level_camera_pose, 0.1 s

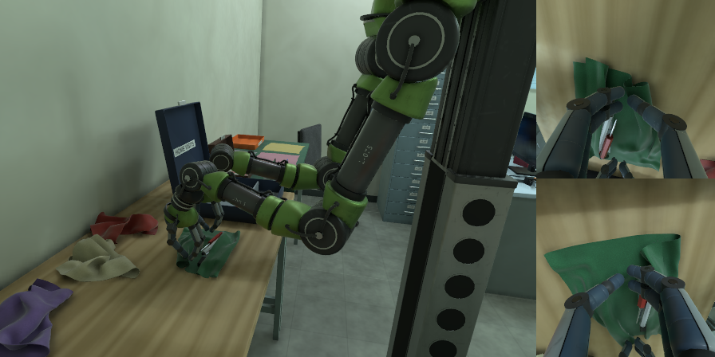R -168 496 988, 13 99 -6, 97 -14 -18, 4, tips 0 -11 145, 12 10 147, -12 10 147. L -198 495 818, 14 99 1, -98 14 17, 4, tips 0 11 146, 12 -10 147, -12 -11 146. Base. Camera 1356, 1 31 95, 100 -5 0
R458624497513599494597486482004t500500500i500500500m500500500 L450624454514599501402514517004t500500500i500500500m500500500 B500500500

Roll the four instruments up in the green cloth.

R458627497513599494597486482004 L450627454514599501402514517004
